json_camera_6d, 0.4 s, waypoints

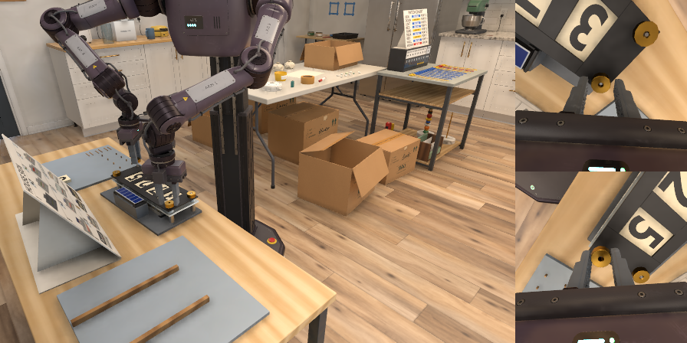R -433 -47 1246, 1 89 46, -4 46 -89, 26. L -257 83 1012, 1 89 45, 99 5 -13, 34. Base. Camera 618, -1 -89 -46
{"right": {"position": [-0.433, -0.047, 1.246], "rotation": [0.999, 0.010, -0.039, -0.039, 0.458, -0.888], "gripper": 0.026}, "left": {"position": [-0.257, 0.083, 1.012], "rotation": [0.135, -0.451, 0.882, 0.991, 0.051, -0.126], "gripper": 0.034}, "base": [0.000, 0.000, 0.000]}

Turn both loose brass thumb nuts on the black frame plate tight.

{"right": {"position": [-0.434, -0.031, 1.255], "rotation": [0.999, 0.008, -0.039, -0.039, 0.452, -0.891], "gripper": 0.000}, "left": {"position": [-0.257, 0.087, 1.015], "rotation": [0.136, -0.450, 0.883, 0.991, 0.052, -0.126], "gripper": 0.000}, "base": [0.000, 0.000, 0.000]}
